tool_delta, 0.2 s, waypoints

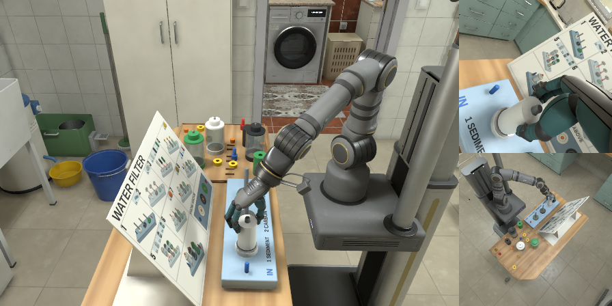R 39 569 577, 0 100 1, -93 0 -37, 40, tips 13 12 105, 20 64 106, 5 65 106. Base. Camera 684, 0 55 84, 100 0 0

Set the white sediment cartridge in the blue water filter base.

R500500480500501501507t500495500i500506500m500505500 B500500500
